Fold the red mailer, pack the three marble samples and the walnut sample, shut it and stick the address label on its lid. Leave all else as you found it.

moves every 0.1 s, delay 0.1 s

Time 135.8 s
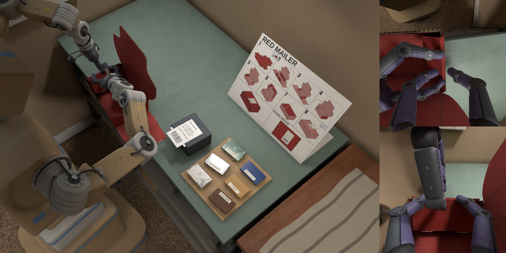C558 R410784497450540577584500555056t500463646i500536647e460757390 L408781499514599507445502584018t500518646i500484644e347698499

Li500497502
hold
Rt500501500
Li500499500
Lt500501500
L500500500
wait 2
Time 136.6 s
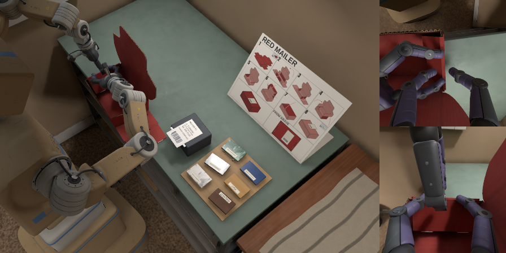C558 R410784497450540577584500555056t500463646i500536647e460757390 L408781499514599507445502584024t500521646i500480646e347698499

L499499500
hold
Lt500496500i500504500
hold
Ri500504501 Lt500496500i500504500
Lt500496500i500504500
Lt500496500i500504500
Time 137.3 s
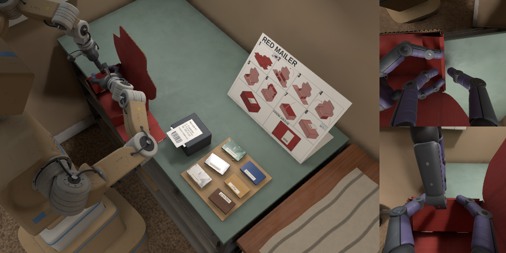C558 R410784497450540577584500555056t500463646i500536647e460757390 L408781499514599507445502584016t500517646i500484646e347698499

Lt500496500i500504500
Lt500496500i500504500
Lt500496500i500504500
Lt500496500i500504500
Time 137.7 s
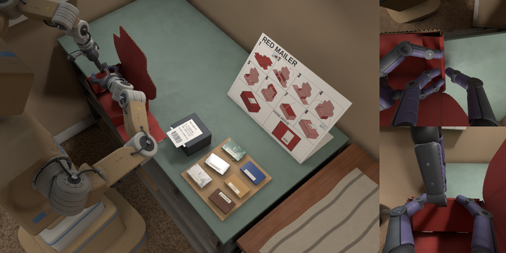C558 R410784497450540577584500555056t500463646i500536647e460757390 L408781499514599507445502584008t500512646i500488646e347698499

Lt500496500i500505500
Lt500496500i500505500
Lt500496500i500505500
L499499501t500495498i500509496
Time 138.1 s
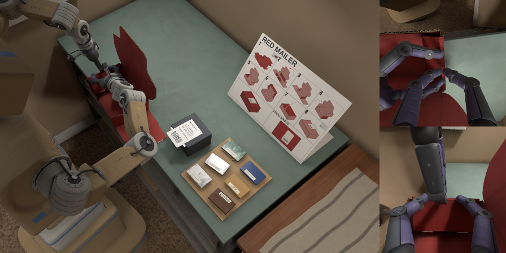C558 R410784497450540577584500555056t500463646i500536647e460757390 L408781499514599507445502584000t500507646i500493647e347698499

Lt500487494i500520490
L498499502t500493497i500510495
L498500501t500497499i500505498
L499501500t500498499i500504498
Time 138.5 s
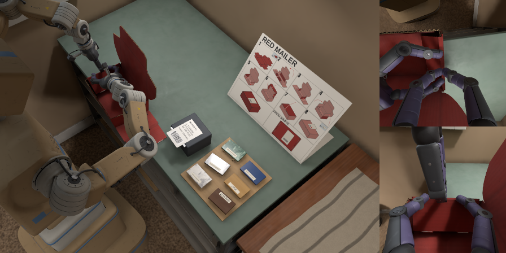C558 R410784497450540577584500555056t500464646i500536647e460757390 L408781500514599507445502584000t500506646i500494646e347698499

L500502500
L500502500
Rt500500501i500503501 L499504499
L499505499i500504498
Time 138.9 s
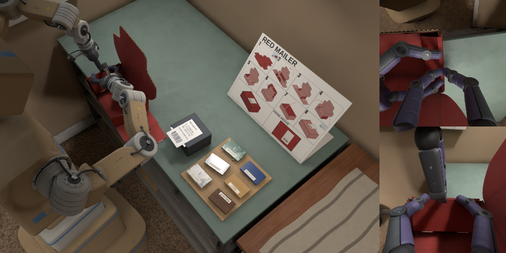C558 R410784497450540577584500555056t500464646i500536647e460757390 L408782500514599507445502584000t500507646i500494647e347699499

L499507500
L499507500t500497498
Lt500497498
L499506500t500497498i500501500
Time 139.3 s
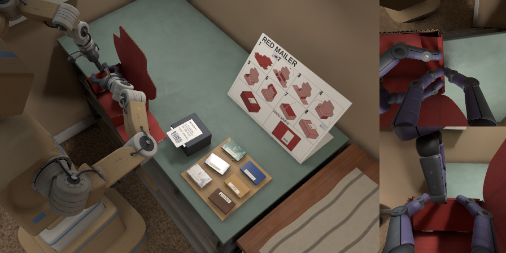C558 R410784497450540576583500555056t500464646i500536647e460757390 L408783500515599507445502584000t500508646i500496644e347699500

hold
Lt500497499i500500501
L498503500499500500500t500499499i500498501
L498497500497500499500t500508500i500489503
Rt500499500 L499493500495501497500t500520501i500477504
L500491500492502494500t500524501i500473503
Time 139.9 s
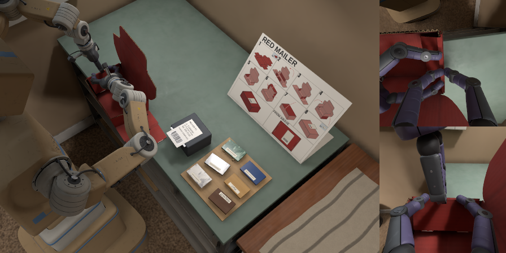C558 R410784497449540576583500555056t500464647i500536647e460757390 L408783500515599505445504584000t500510645i500494644e346700500

L500493499491502494500t500517500i500480501e484502506
L501497499491501494500e487503505
L502499499493501495500
R500516497 L501500499495501496500t500499500i500499499
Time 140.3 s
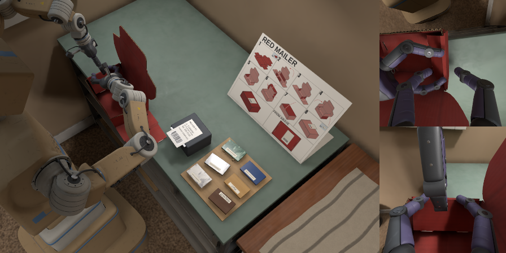C558 R410784497450540577584500555056t500463646i500536647e460757390 L409781500524597492449520583048t500533646i500469647e339701503

R500514497 L502500498496501497500
R500513497 L502500498i500501500
R500511497 L502504497500500500500
R500510498 L503511496501500501500t500499500i500501500
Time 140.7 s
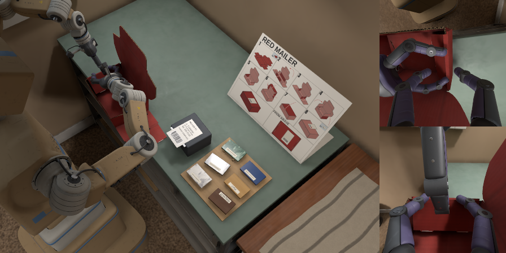C558 R410784497450541576584500555056t500463646i500536647e460756390 L410781499527595487450525583047t500532646i500468646e338702504

R500509498 L503518497502500501500
Rt500500499 L502522497504499502500
L501520497505499503500
L501509498
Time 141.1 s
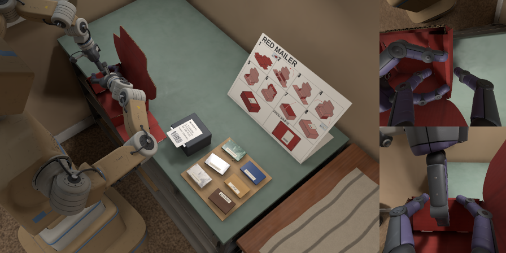C558 R410784498450542576584500555056t500463646i500536647e460756391 L411789498525596490449522583045t500531646i500469646e341706503

hold
hold
Rt500500501
hold
L500502499501500501500t500495500i500505500
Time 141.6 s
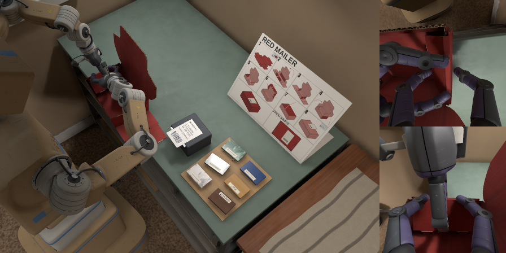C558 R410784498451542576584500554056t500463646i500536647e460756391 L411791498523597493449519584045t500531646i500469646e343707503

L501510499503499502500
L501515500505499503500i500505500
L501515500507499505500t500495500i500505500
R501508497 L499513500508498505500i500499500
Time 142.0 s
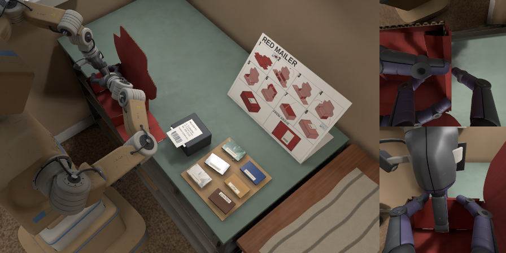C558 R410784498450542576584500555056t500464646i500536647e460756391 L412796498520598498447513584036t500526646i500474646e346708502

R501507497 L499509500508498505500t500496500
R500505498 L499507500507499505500t500495500
R500503498 L498504501506499504500
R500501498 L498502501504499502500t500495500
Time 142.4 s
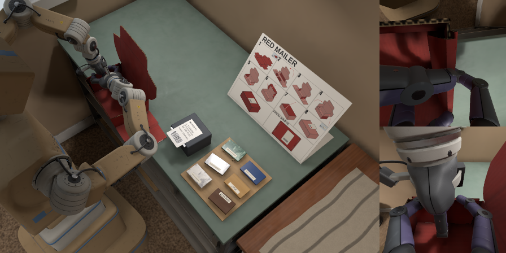C558 R410784498450542576584500555056t500464646i500536647e460756391 L411801499512599510445498583031t500520646i500472647e354709499

R499500499 L498500501t500495500
R499498499 L498500501t500495500
R499497499 L498499501498501498500t500501500
R499496499i500502500 L498499501495501496500t500492497i500516496
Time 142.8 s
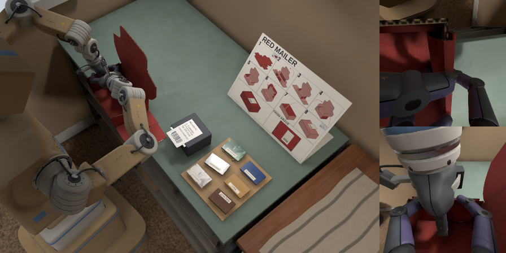C558 R410784498451544575584500555058t500463646i500538647e460755391 L410801500512599510445499583028t500516646i500471647e353709499

Ri500499499 L498499501494501496500t500480490i500533487
Ri500498499 L498498500494501496500t500470482i500545475
L499498499495501496500t500475484i500535480
Ri500499500 L500498499495501497500t500477487i500533482
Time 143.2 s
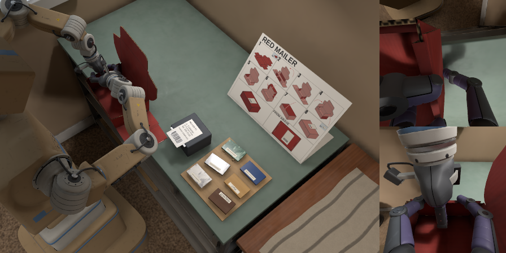C558 R410783498451544575584500555057t500463646i500537647e460755391 L410801501518598502446508584003t500506641i500486642e349710502

Ri500499500 L500498499496501498500
L500498499
L499498499499500499500i500535479
hold
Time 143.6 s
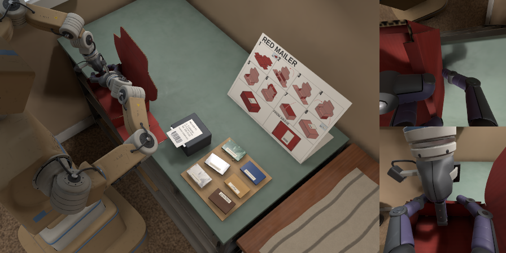C558 R410783498451544575584500555057t500463646i500536647e460755391 L410801501520598497447514584003t500504642i500485644e345712503

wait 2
Rt500500499
L500498498
L500497497
hold
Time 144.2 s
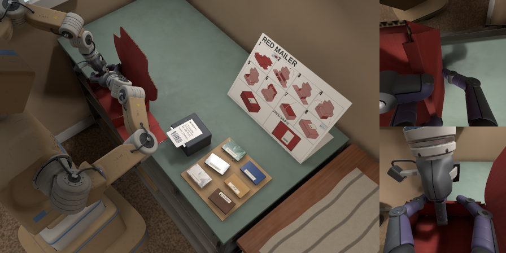C558 R410783498450544575584500555057t500463645i500536647e460755391 L410801500521598497447514584003t500504642i500485644e345712503

hold
R513495477t500496500i500504500e520503484 L500498499
R526492455t500482501i500518500e537507464
R533491446t500469500i500532499
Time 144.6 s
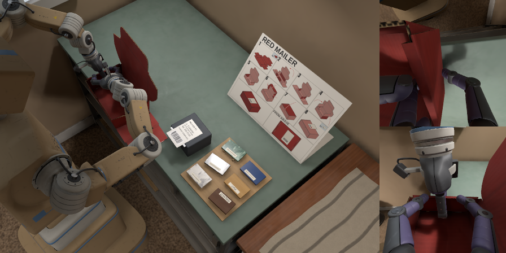C558 R414782491451544575584500555060t500461645i500538647e463756388 L410801500521598497447514584003t500504642i500485644e345712503

R532490449501499501500t500465499i500536498
R533491449502499502500t500468493i500537491
R533491450503499502500t500469484i500537483
R534491449503499502500t500475482i500528483
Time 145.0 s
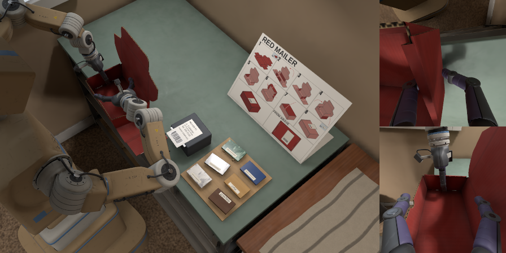C558 R428779469450541576584500554126t500420643i500580643e478759367 L410801500521598497447514584003t500504642i500485644e345712503

R534492450503499502500t500483486i500517488e519493444
R534498450i500509493e515489444
R533506454501499501500i500505496
R527522465503499503500
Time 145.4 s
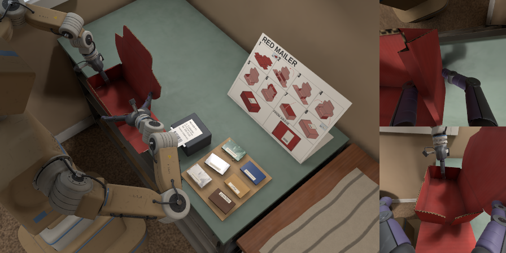C558 R443778448450538577584500555126t500399627i500602629e486757342 L410801500521598497447514584003t500504642i500485644e345712503

R518536479506500504500i500502498 Lt500479488i500536478
R510535490506500504500i500499500
R504526496505500503500i500499501
R500513499i500499501
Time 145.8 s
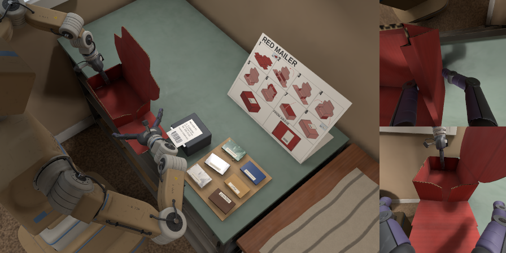C558 R450791440447530579583500555126t500399626i500602629e483760328 L410801500520598497447514584003t500504643i500485644e345712503

hold
hold
R499499500
hold
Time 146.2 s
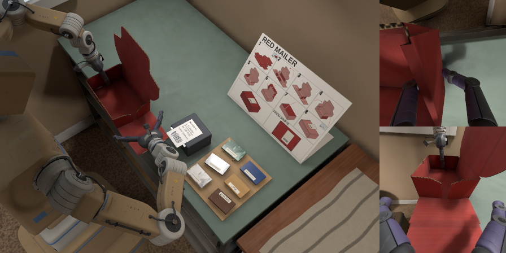C558 R450793440447528580583500555126t500399626i500602629e482762328 L410801500520598497447514584003t500504643i500485644e345712503

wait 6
Lt500480487i500536476
hold
R497499502501500500500
R489504514502500501500
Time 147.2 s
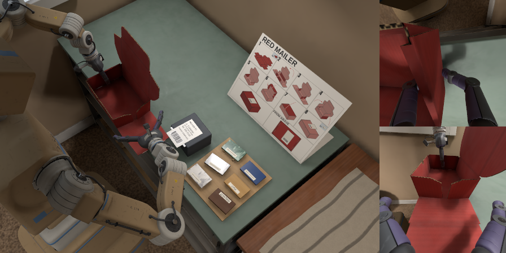C558 R450793440447528580584500555126t500399626i500602629e482762328 L410801500520598497447514584003t500504643i500485644e345712503

R481508528503500502500
R476506535
R477503532
R486500519
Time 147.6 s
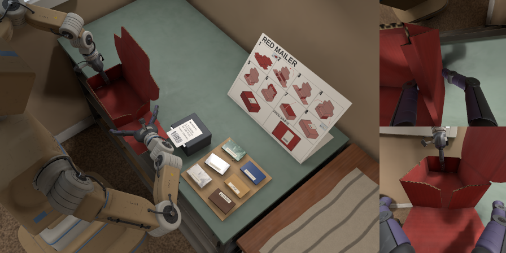C558 R443796450446525581583500555126t500398626i500602629e478768338 L410801500520598497447514584003t500504643i500485644e345712503

R494499506
hold
hold
Rt500506505
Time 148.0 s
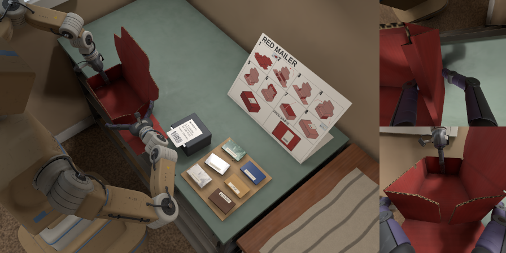C558 R440796455447525581583500555126t500398626i500603628e477770343 L410801500520598497447514584003t500504643i500485644e345712503

Rt500512510
Rt500512510
Rt500512510
Rt500501500i500496503
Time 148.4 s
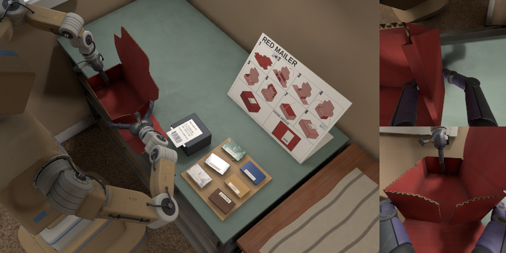C558 R440796455447525581584500555126t500408635i500603628e477770343 L410801500520598497447514584003t500504643i500485644e345712503

Rt500501499i500492506
R500498500t500503501i500487509
Ri500490507
Rt500504504i500493505
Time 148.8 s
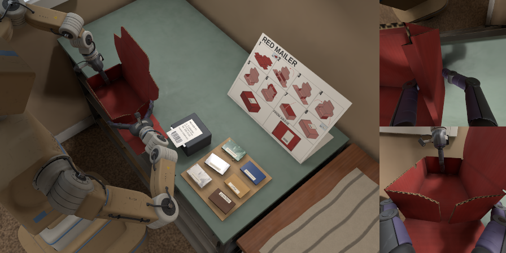C558 R440796455447525581584500555126t500411636i500599631e477770342 L410801500520598497447514584003t500505643i500486644e345712503

Rt500504503
Ri500495503
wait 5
Lt500485492i500530482
Lt500490496i500523488
Lt500494498i500518491
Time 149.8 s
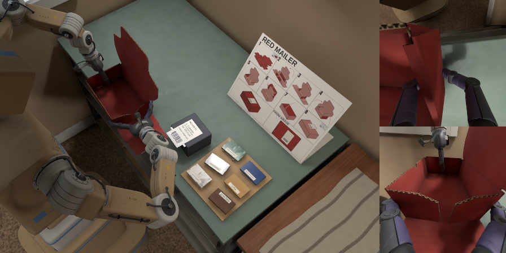C558 R440796455447525581583500555126t500411637i500597632e477770342 L410801500520598497447514584003t500505643i500486644e345712503

L500498498501500499500t500495498i500515493
L501498499507499496500t500496498i500512494e498496500
Re502498502 L502498500513498493500t500497498i500510495
L502498499516498492500t500497499i500508496
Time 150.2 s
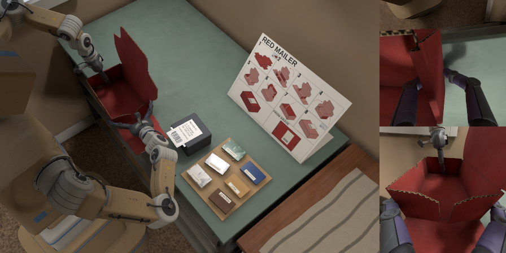C558 R440797455447525581584500555126t500412637i500597632e477770342 L411801501524597504447509584005t500507644i500486644e345711503

Rt500504502i500494504 L504498500517497491500i500506497
Rt500504502i500493505 L504500500516496491500t500493498i500507497
Rt500504503i500491506 L504500501515496491500i500506498
Rt500504502i500490506 L504500501514497491500
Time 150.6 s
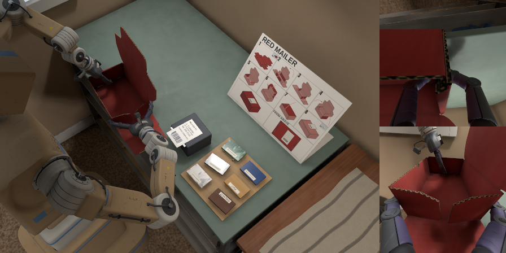C558 R440796455447525581584500554126t500415639i500597632e477769342 L413801502535589528443496582005t500509645i500487643e345711503

Rt500504502i500488507 L504500500512498491500i500505499
Rt500506503i500486508 L502499499507499494500
Rt500506503i500486508
Rt500507503i500485508
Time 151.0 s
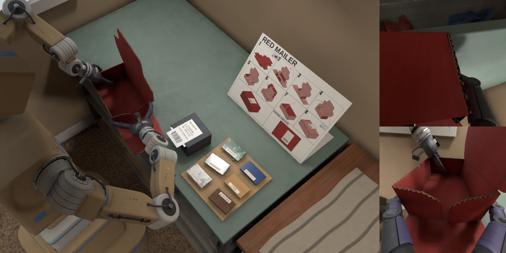C558 R440796455448525582584500554126t500418641i500593634e477769342 L414801502543581541441491580005t500509646i500488644e348714502

Rt500508504i500483509 L500499499500500499500i500504499
Ri500482509
Rt500508503i500482509
Rt500509504i500480510 Lt500494497i500503499
Rt500510504i500479510 L499498499500503500500t500498499i500501500
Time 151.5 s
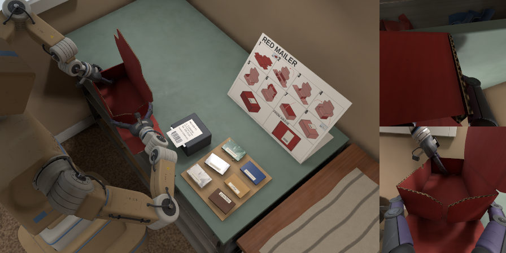C558 R440796455448525582584500554126t500420642i500590635e477769342 L414801503543580541440491580005t500509646i500488644e348714502

Rt500511504i500477510 L498498500500506500500t500501500i500499500
Ri500476510 L498498501t500501500
Rt500513505i500475511 L500499503500502500500i500499500
Rt500515506i500474511 L504499504
